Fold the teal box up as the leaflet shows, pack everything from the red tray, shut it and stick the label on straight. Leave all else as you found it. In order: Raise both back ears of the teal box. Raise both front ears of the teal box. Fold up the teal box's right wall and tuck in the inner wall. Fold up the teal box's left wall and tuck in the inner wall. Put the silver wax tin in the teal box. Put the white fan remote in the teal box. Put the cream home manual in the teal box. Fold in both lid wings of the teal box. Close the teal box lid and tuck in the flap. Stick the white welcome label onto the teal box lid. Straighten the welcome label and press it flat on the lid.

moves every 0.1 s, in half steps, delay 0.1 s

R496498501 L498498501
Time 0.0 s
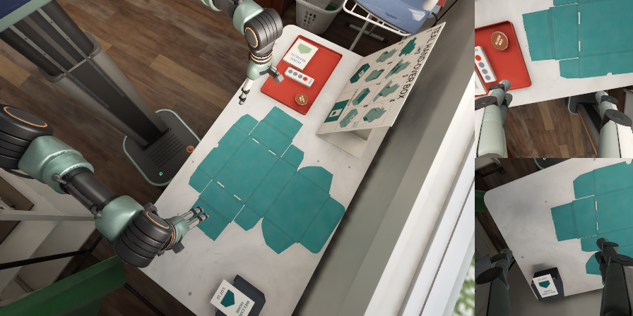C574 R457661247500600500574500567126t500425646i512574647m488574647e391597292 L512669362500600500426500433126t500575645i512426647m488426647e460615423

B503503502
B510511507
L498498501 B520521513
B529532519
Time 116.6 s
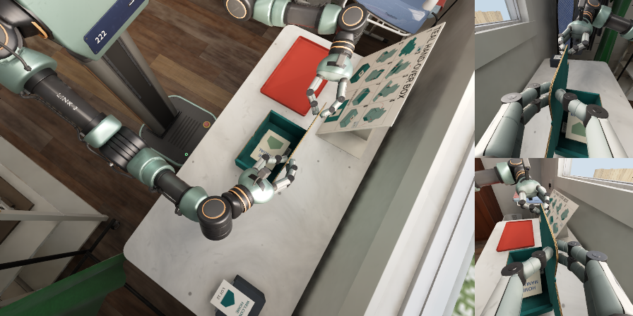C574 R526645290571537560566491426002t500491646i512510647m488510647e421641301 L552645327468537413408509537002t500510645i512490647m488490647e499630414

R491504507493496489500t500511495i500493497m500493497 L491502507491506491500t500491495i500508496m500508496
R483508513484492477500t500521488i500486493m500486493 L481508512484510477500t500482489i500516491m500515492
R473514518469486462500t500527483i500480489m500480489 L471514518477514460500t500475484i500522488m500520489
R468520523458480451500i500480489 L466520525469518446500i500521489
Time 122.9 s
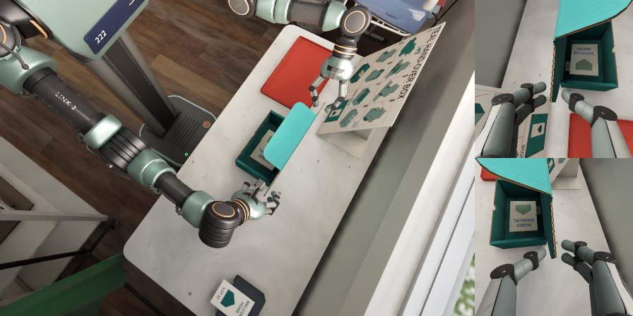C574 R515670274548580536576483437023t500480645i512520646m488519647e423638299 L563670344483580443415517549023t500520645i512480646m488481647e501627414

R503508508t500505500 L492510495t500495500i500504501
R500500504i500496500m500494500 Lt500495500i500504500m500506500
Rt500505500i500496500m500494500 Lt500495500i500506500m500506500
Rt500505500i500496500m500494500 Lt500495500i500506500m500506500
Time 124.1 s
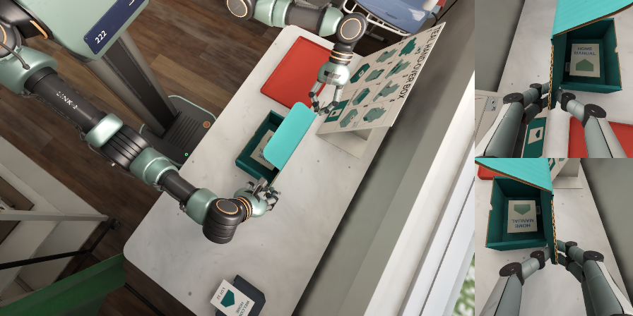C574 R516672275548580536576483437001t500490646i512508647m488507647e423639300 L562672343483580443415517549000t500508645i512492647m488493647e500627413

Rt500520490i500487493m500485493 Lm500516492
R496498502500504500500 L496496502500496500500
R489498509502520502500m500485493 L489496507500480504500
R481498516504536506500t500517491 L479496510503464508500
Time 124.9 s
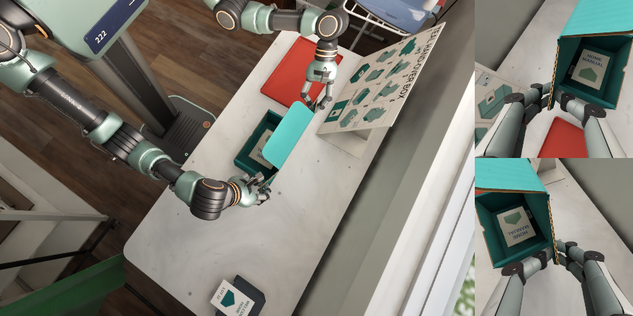C574 R511672280555581521546492412000t500493645i512507646m488507647e416649307 L557672345499581442401509514000t500507645i512494646m488492647e491642417

R487502541522562502500 L457500496494442523500
R492504545528558498500 L457502492490444523500
R496508545533556491500 L457504488484444525500
R498512544537554483500 L457508486476446526500
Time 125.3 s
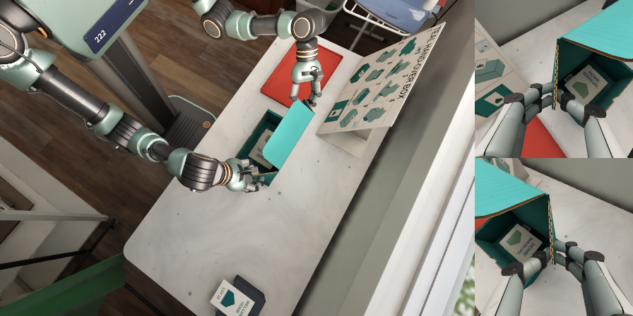C574 R509672288561579509504509400000t500492645i512507646m488507646e411657318 L549672345512579440404493472000t500507645i512493646m488493646e479653418

R500516544536550475500 L460512483468452525500
R502522544531542463500 L462514483462456521500
R495530541518530454500t500519490i500490496m500486494 L463520485455466510500
R483544536498514448500 L461530495453482490500i500512495m500515494
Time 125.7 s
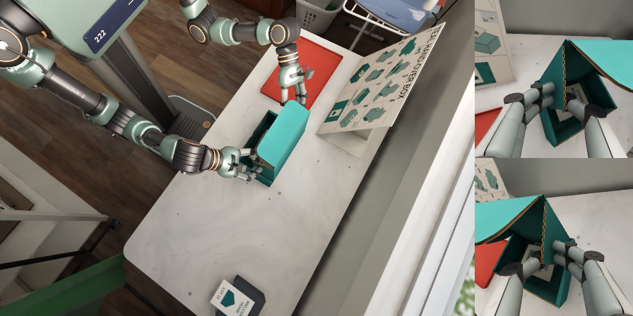C574 R509675296578563502476533409000t500490646i512506645m488506646e402664332 L541674342523567429422469446000t500509646i512494646m488493646e465661422

R475554532481502445500 L460540507454494472500
R476556522472494454500 L467544511461502463500
R479554514469490464500 L475546510469506460500
R484546505472490476500 L483544511481510461500
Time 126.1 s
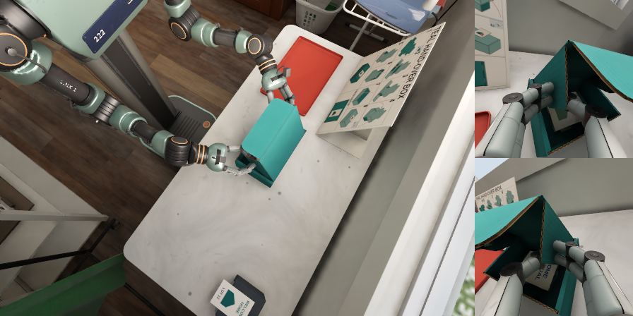C574 R504682300594533492483524404001t500489646i512507645m488507645e383669346 L535682344539538416418472449001t500510646i512492646m488491647e446668433

R488538499477490486500 L491540513491512461500t500483491i500511496m500514495
R494522499486492495500 L495526508496512474500t500494497i500504498m500505498
Lt500501500i500499500m500499500
Lt500502500i500497500m500497500
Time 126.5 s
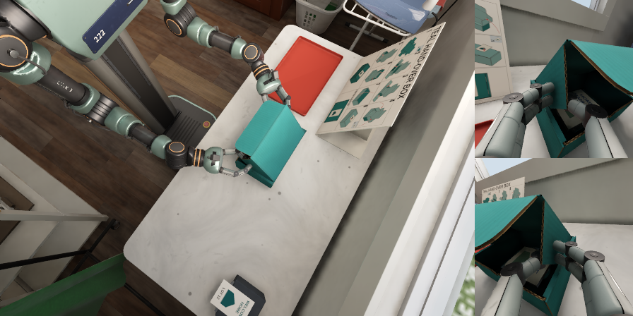C574 R502688300597524491488510401000t500490646i512506645m488507646e377669347 L534687347542523412411489455002t500511646i512493646m488492646e441669439

R500504502502496500500t500521489i500490496 Lt500503500i500496501m500495501
Lt500503499i500495500m500495500
L500502500t500511499i500488500m500488500
Lt500508499m500491500
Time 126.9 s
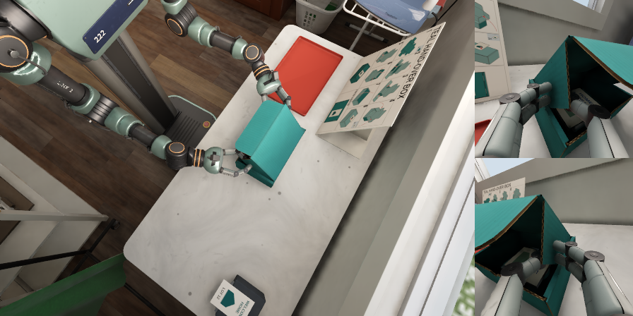C574 R502688300597523491489511401000t500490646i512506645m488507646e377669347 L533688347540523412411489456011t500515646i512488646m488487647e442669440

Li500494501m500494500
Lt500501500
L498498502
L483492511
L468486525t500503500i500497500m500497500
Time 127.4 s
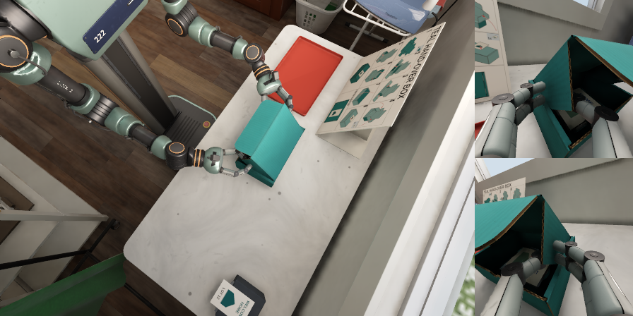C574 R502688300597523492489511401000t500490646i512506645m488507646e377669346 L534688347540523411411489457026t500522645i512479647m488479647e442669440

L462480545504506498500t500512500i500488500m500488500
L469470559506516496500t500513500i500487500m500487500
R500504502 L497450556511540493500
L524428542519564488500
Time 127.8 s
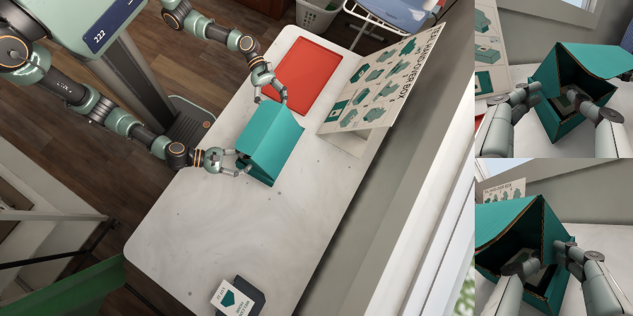C574 R502688300597523492489511401000t500490646i512506645m488507646e377669346 L527684355536525410408491461044t500531646i512471647m488470647e438669449

L533416507523574486500
L524412474525576486500
Rt500521488i500491497 L503426442525576486500
L486446423525574486500
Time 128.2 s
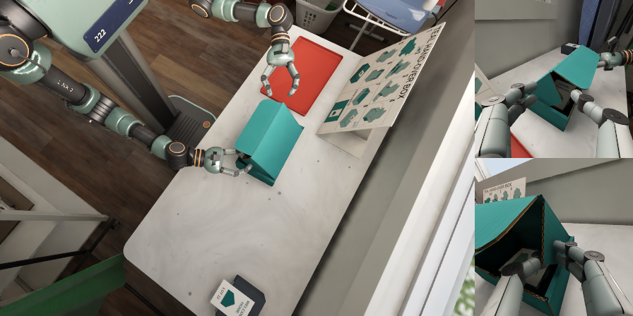C574 R502688301597523492489511401000t500491646i512506645m488507646e377669346 L531669358494537407400502508052t500535646i512466647m488466647e468663452

L472474424521564488500
L468494434517552489500
L470506450511532493500
L475506464
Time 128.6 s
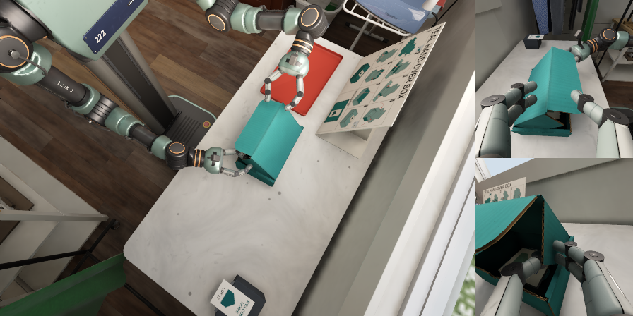C574 R502688300597523492489511401000t500491646i512506645m488507646e377669346 L526663343458552426415506552052t500535646i512466647m488466647e483652425

L482504481
hold
hold
hold
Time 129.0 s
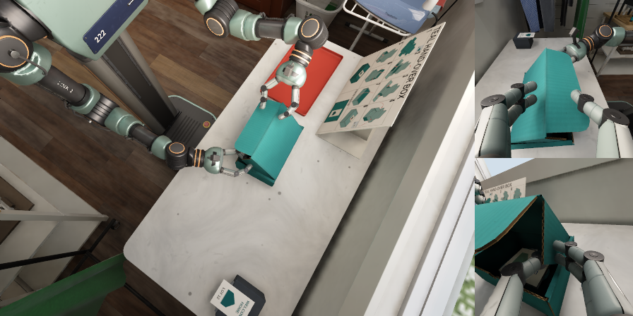C574 R502688300597523492489511401000t500491646i512506645m488507646e377669346 L523664338455554429418506557052t500535646i512466647m488466647e482651419

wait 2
L500500498
hold
L500498500
hold
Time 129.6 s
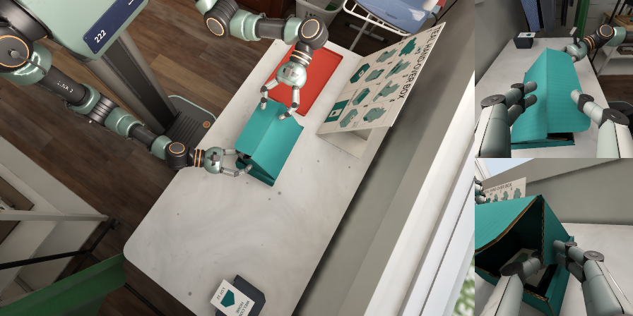C574 R502688300597523492489511401000t500491646i512506645m488507646e377669346 L523664338455554429418506557052t500535646i512466647m488466647e482651419

hold
L483512491498492496500
L471524484493484491500
L475530488484486475500
Rt500517491i500494498m500489496 L490530495479494462500
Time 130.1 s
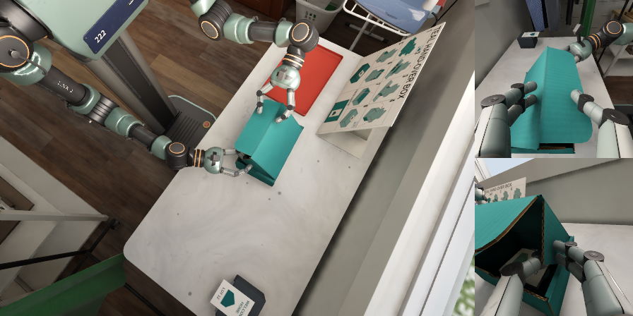C574 R502688300597523492489511401000t500491646i512506645m488507646e377669346 L520667336463554425415512551052t500535646i512466647m488466647e477655420

Rt500506498i500498500m500496499 L498522500484498471500
Rt500499500i500501500m500501500
Rt500498500i500502500m500502500
Rt500497499i500504500m500503500
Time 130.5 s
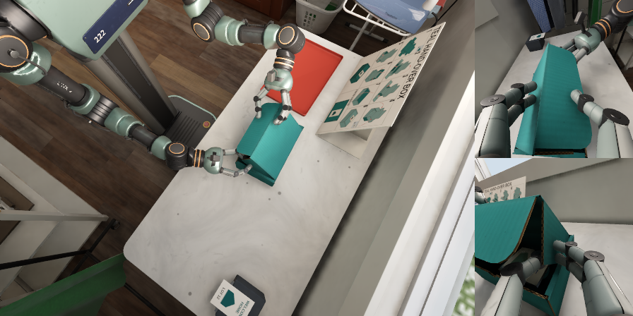C574 R502688300597523492490511401002t500489647i512507646m488508646e377669346 L519671336473552419417530547053t500535645i512466647m488465647e469660423

Rt500497499i500505500m500504500
Rt500490499i500512500m500512500
Ri500510501m500510500 Lm500501500
Rt500494500
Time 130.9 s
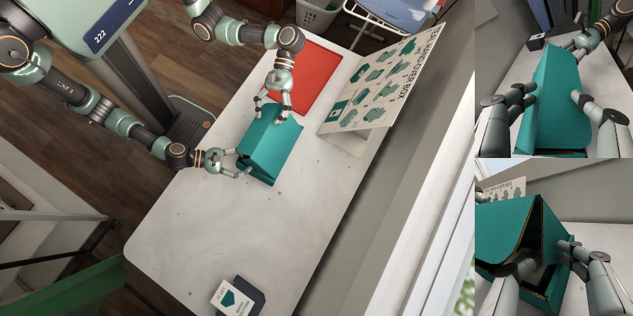C574 R502689300597524493490511401017t500482646i512515646m488516646e377669346 L520671336472552419417530547053t500536646i512466647m488465647e469660423

Ri500503501 L498498500
R496496502
R477490512i500501500
R455486518 Lm500502500
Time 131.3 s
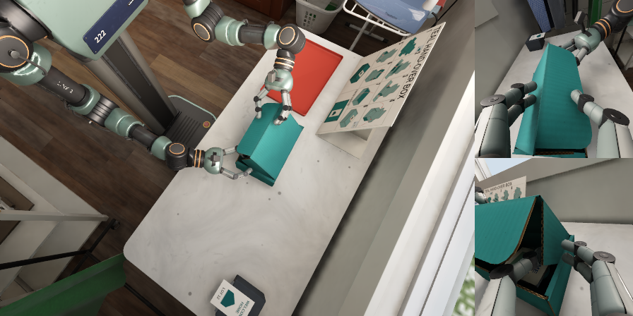C574 R502688301597524493490511401025t500478646i512520647m488520646e377669346 L520671336472552419417530547053t500536646i512466647m488465647e469660423

R440484499
R435482469 L498502500500500498500
R441482437 L504518496495500492500
R447484416496498500500 L509534493493500485500
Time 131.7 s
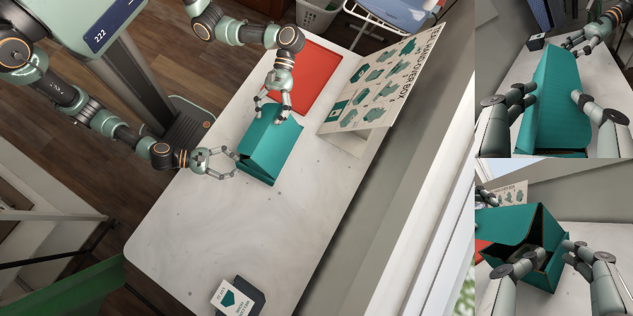C574 R489685298597524493490511401025t500478646i512520647m488520646e366669344 L520671336473552419418531547053t500536646i512466647m488465647e469660423

R450486406482496499500 L508544495491500483500
R452486406464492501500 L500546500488500481500
R452486410444488503500 L492548505486500475500
R453486414432484502500 L487544509483500469500
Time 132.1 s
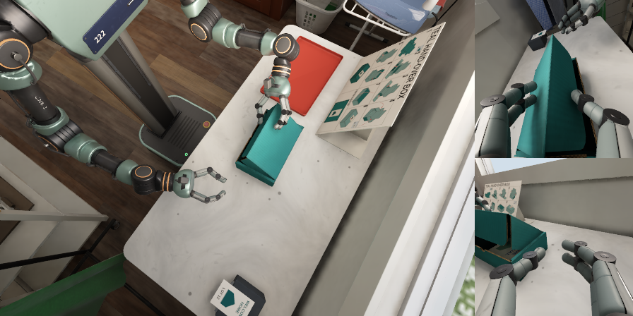C574 R479682278597523493495493400025t500478646i512520647m488520646e353664322 L521680335479548415423545545053t500536645i512466647m488466647e466662425

R455486417430484502500 L487532509493498485500
R457486421432484502500 L489520507504498504500
R459488423434484501500 L492510505518498525500
R461488423434484501500 L494502504529498540500t500498500m500504500
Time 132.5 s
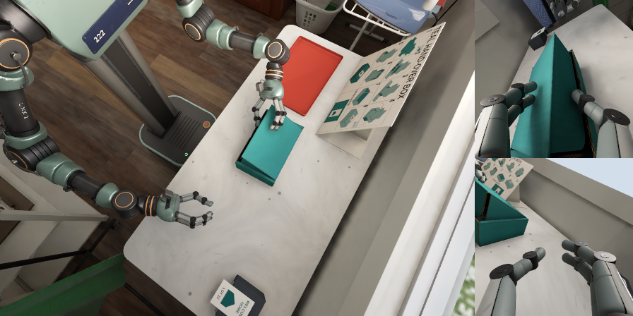C574 R469680261597522494507446416025t500478646i512520647m488520646e345654304 L518686336483548414426551543056t500537646i512466647m488463647e460664428

R459486421432484502500 L496502502536498547500m500505500
R455486417428484502500 L494506502542496549500
R455486419428484502500 L494516500542498543500m500505500
R455484417428484502500 L496522500539498535500
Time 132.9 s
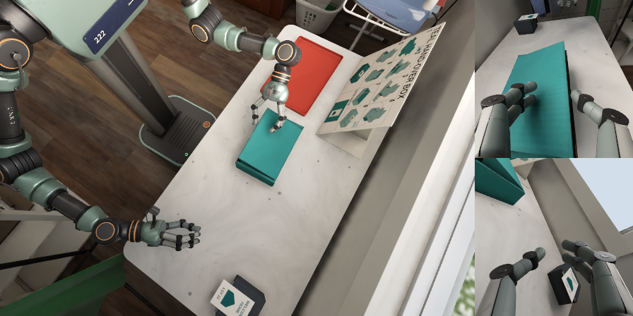C574 R460677243598521495516413453025t500478646i512520647m488520646e342645293 L517687336467561428414512550053t500535646i512466647m488464647e468660422

R460486429436486503500 L496518502528500522500m500505499
R465486439444488503500t500501500i500499500 Lt500499500i500501500m500505499
R477494464464492501500t500503499i500498499m500498499 L506488498498496500500t500495500i500506500m500506500
R489502485482496499500t500506498i500496499m500496499 L517468491486486497500t500495500
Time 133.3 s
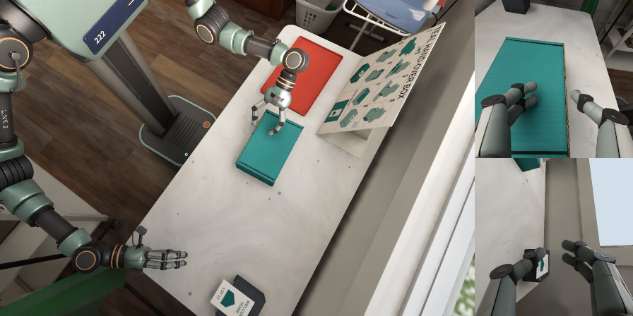C574 R453675228598521496521402495024t500479646i512520646m488520646e343638286 L517690336459566438414493550051t500535646i512467647m488468646e474655416

R494508502t500501500i500500501m500499500 L538450477473478494500t500495500i500506500m500505501
R497508506500500500500i500501501m500501501 L555446465467472493500t500495500i500506500m500505500
R496508504 L567448456463470493500t500494500i500506500m500505500
R498506502 L568454454463470493500t500494500i500506500m500506500
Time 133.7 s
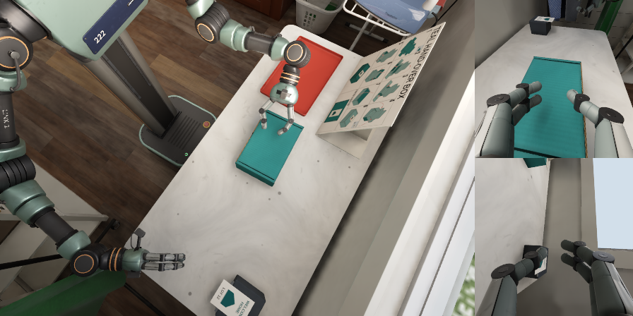C574 R452677228598521497521402499021t500481645i512519647m488519646e344639286 L526680330473554420406505535037t500528646i512474647m488474647e474656418

R498504504t500499500 L557464463469474495500t500494500i500506500m500506500
R496502504 L544472472478480496500t500494500i500506500m500506500
R496500504 L525482486486488497500t500494500i500506500m500506500
L510490495t500494500i500506500m500506500
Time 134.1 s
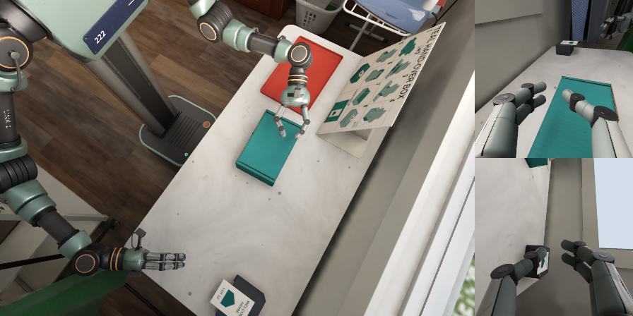C574 R451679228598521497521402499022t500480645i512519647m488519647e344640287 L538673322489538408402513518022t500521646i512481647m488481647e476654417

Lt500494500i500506500m500506500
Lt500494500i500506500m500506500
Lt500494500i500506500m500506500
Lt500494500i500506500m500506500
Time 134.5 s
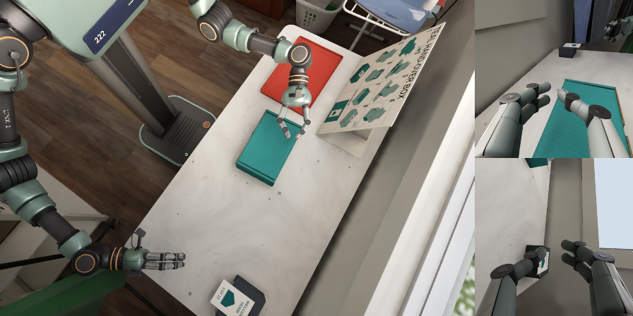C574 R451679228598521497521402499022t500480645i512519647m488519647e344640287 L538673321490537408402514516008t500513646i512488647m488488647e476654417

Lt500494500i500507500m500506500
R500496504 Li500503499m500503499
L498498504t500494498i500506498m500505498
Lt500488494i500510495m500510495
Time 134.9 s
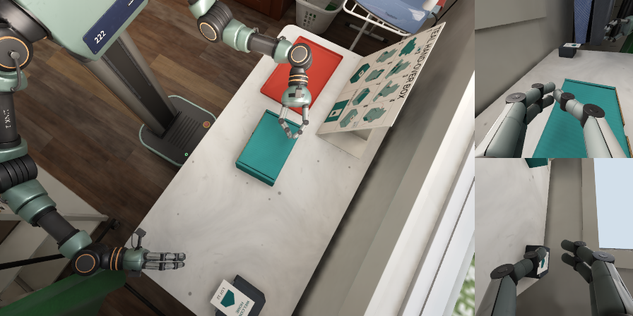C574 R451678228598521497521402499022t500480645i512519647m488519647e344640287 L538673321490537408402514516000t500507646i512494647m488494647e476654417

Lt500483490i500515493m500514493
Lt500487492i500511494m500511495
Lt500494497i500505498m500505498 B501499500
Lt500501501i500500501m500500501 B509494502
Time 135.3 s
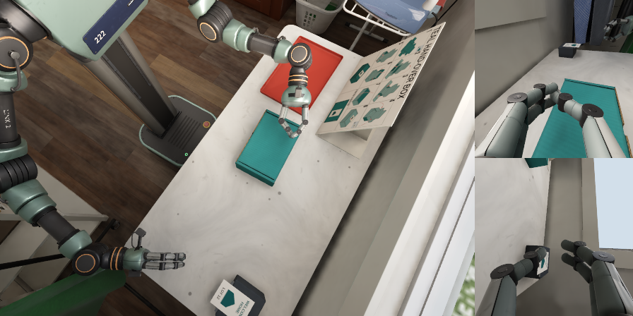C574 R451678228598521497521402499022t500480645i512519647m488519647e344640287 L538673321490537408402514516000t500503643i512498645m488498645e476654417

Lm500499500 B522485504
R502500498 B534476507
Lt500499499i500501499m500501500 B539472508
B537474507
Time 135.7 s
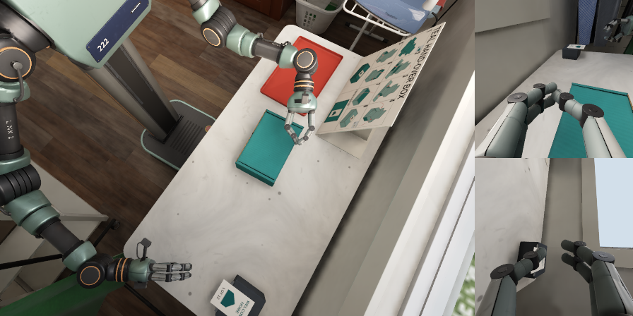C574 R459678219598521498521402500022t500480645i512519647m488519647e350640278 L544673313491537407402514515000t500505645i512497647m488496646e480654410

B528481505
B513491502
hold
hold
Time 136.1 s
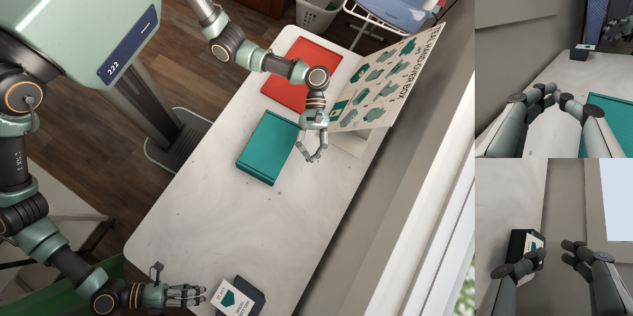C574 R466679207598521499521402499022t500480645i512519647m488519647e357639263 L551674302492538408402514514000t500505644i512497646m488496646e485654398

hold
Lt500498499i500502499
hold
Lt500498500
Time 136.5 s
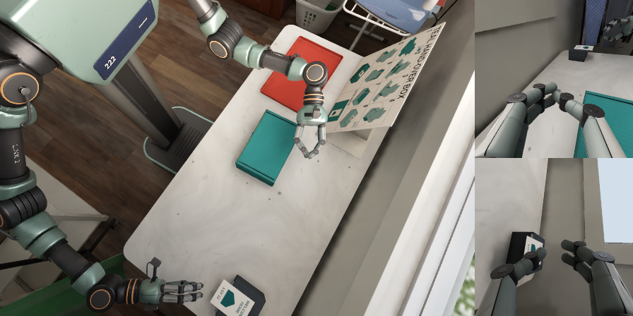C574 R465678208598521499521402500022t500480645i512519647m488519647e357640264 L550673304492537407402514514000t500505644i512497646m488496646e485654398

hold
hold
hold
Li500501500
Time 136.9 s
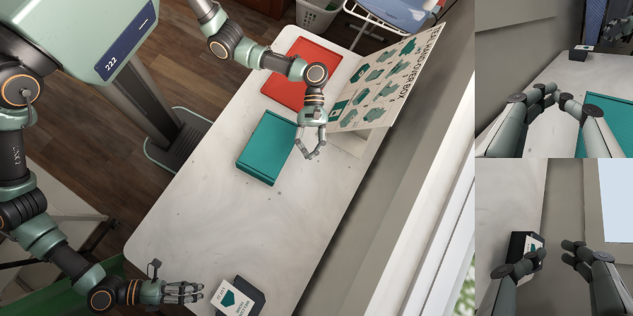C574 R465678208598521499521402500022t500480645i512519647m488519647e357640264 L550673304492537407402514514000t500505645i512497646m488496646e485654398

hold
hold
hold
hold
hold
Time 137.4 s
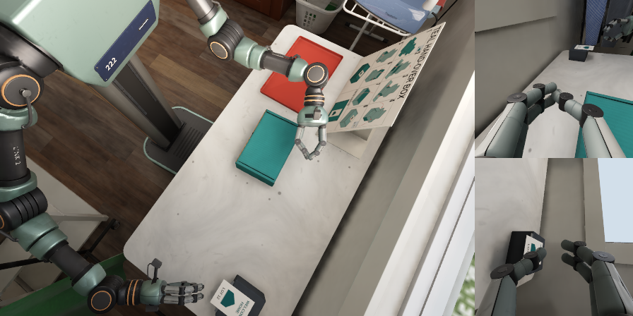C574 R465678208598521499521402500022t500480645i512519647m488519647e357640264 L550673304492537407402514514000t500505645i512496647m488496646e485654398

R506522498
R514550491
R517566489
R519564487
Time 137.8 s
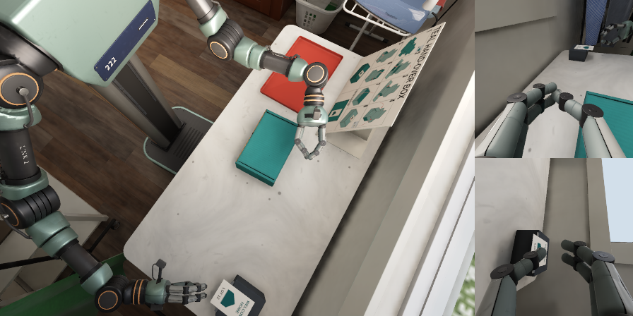C574 R467685207598520499520402500022t500480645i512519647m488519647e362644266 L550673304492537407402514514000t500505645i512496647m488496646e485654398

R527558482
R535544478
R537524480
R531508482
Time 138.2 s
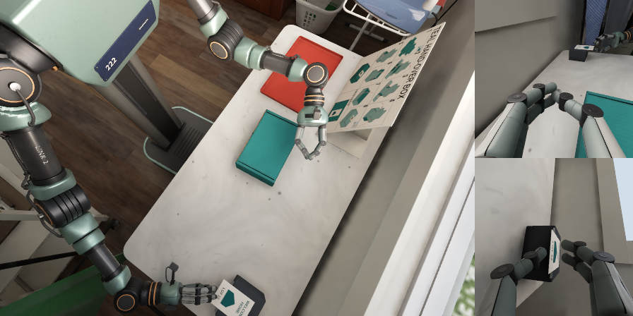C574 R473697202598520499520402500022t500480645i512519647m488519647e380649266 L550673304492537407402514514000t500505645i512496647m488496646e485654398

R518498491
hold
hold
Rt500504500i500495500m500496500
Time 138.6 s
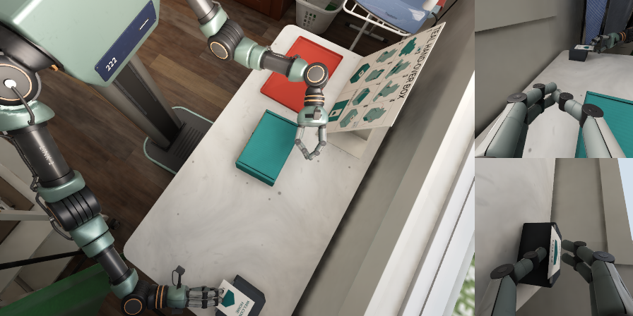C574 R477697201598520499520402500022t500480645i512519647m488519647e388648264 L550673304492537407402514514000t500505645i512496647m488496646e485654398

Rm500495500
R500496502500498500500t500504500i500494500m500495500
Rt500504500i500494500m500495500
Rt500504500i500494500m500495500
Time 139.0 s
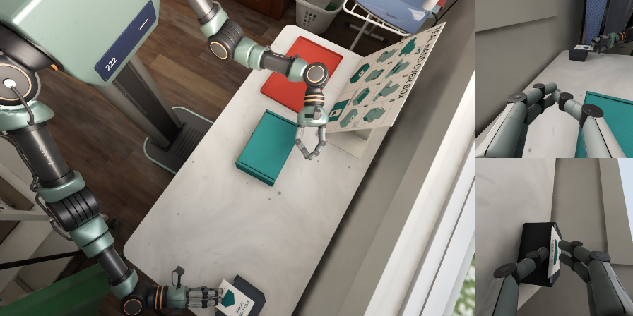C574 R477697200598521500521402500013t500484645i512514647m488515647e389648264 L550673304492537407402514514000t500505645i512496647m488496646e485654398

Rt500504501i500494500m500495500
Rt500504501i500494500m500494500
Rt500505500i500495500m500494500
Rt500506500m500495500
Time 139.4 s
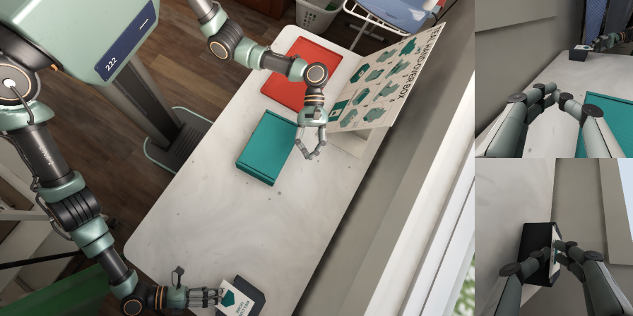C574 R477697200598521500521402500002t500489646i512507647m488508647e389647264 L550673304492537407402514514000t500505645i512496647m488496646e485654398

Rt500504498i500496498m500497498
Rt500510495i500492496m500494496
Rt500515491i500487493m500490494
Rt500516491m500490495
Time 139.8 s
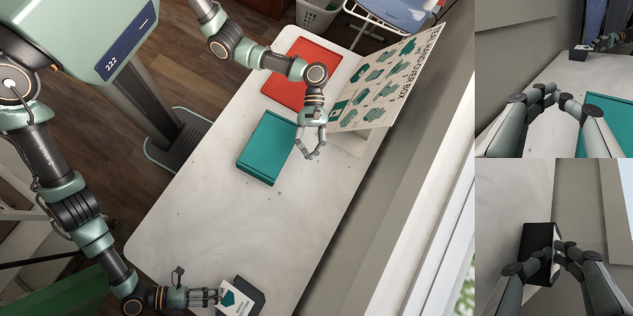C574 R477697200598521500521402500000t500491646i512506647m488505646e389647264 L550673304492537407402514514000t500505645i512496647m488496646e485654398

Rt500515492i500487494
R496498504i500487494
R485494511
R471490520
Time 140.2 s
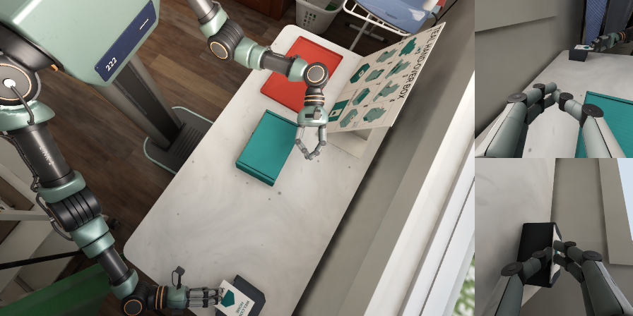C574 R477697200598520500520402500000t500492645i512505646m488505645e389647264 L550673304492537407402514514000t500505645i512496647m488496646e485654398

R456478529
R450460531498500500500m500489495
R454446539
R461434550
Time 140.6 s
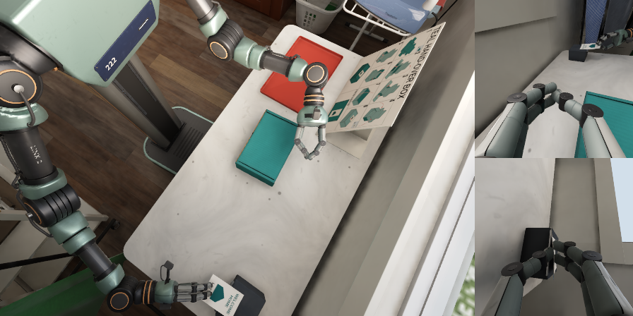C574 R468692206598521500521402500000t500493644i512505646m488505646e373648267 L549673304492537407402514514000t500505645i512496647m488496646e485654398

R480430569
R517434589502500500500
R546444598506498502500
R560452597508496504500
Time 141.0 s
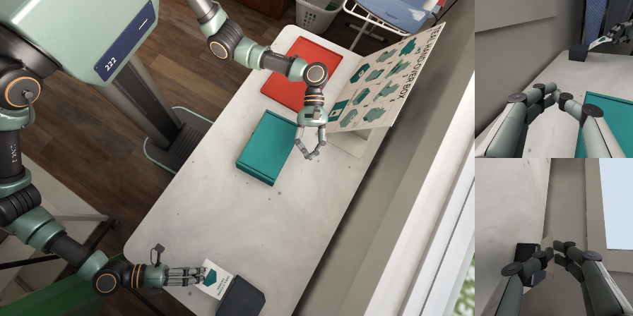C574 R467679221598522500522402499000t500493644i512505646m488505646e352640267 L550673304492537407402514514000t500505645i512496647m488496646e485654398

R561460589510496505500
R559464583510496505500
R555468579510498505500
R553474579510498505500
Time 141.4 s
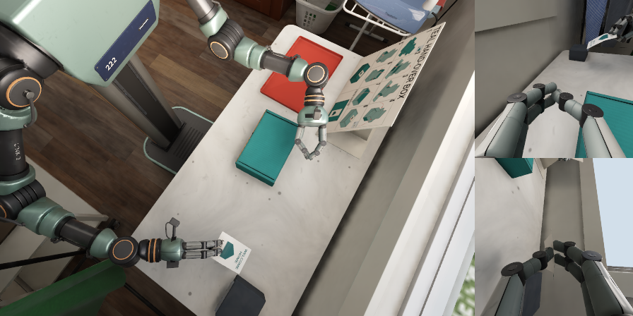C574 R480671239597526504526404493000t500493644i512505646m488505646e352642270 L550673304492537407402514514000t500505645i512496647m488496646e485654398

R559478585510498505500
R563486591510496507500
R572492598513496509500
R572498600513496509500
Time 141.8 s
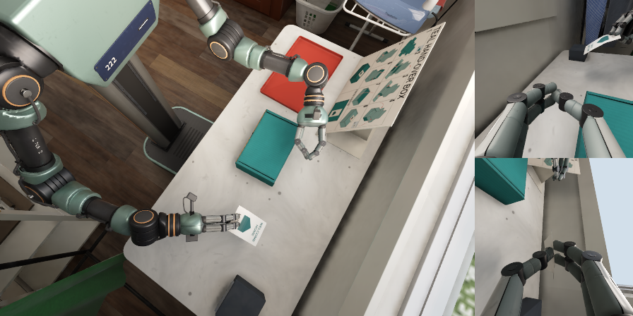C574 R493668257595529508530406486000t500493644i512505646m488505646e362655280 L550673304492537407402514514000t500505645i512496647m488496646e485654398

R574500606513496509500
R574502606513496509500
R568500596510498507500
R557500583510498507500
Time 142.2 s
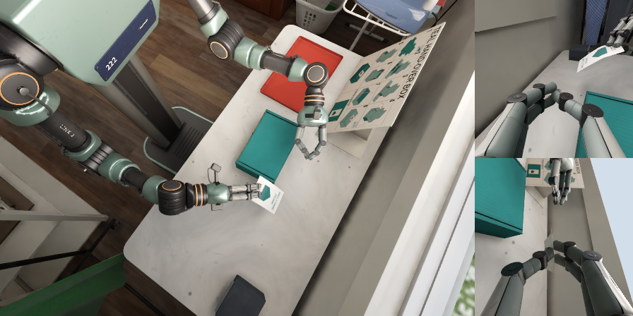C574 R509668279593534513536410478000t500493644i512505646m488505646e383668304 L550673304492537407402514514000t500505645i512496647m488496646e485654398

R542498562508498506500
R526498539
R513500519502498502500
R502498506t500513494i500487494
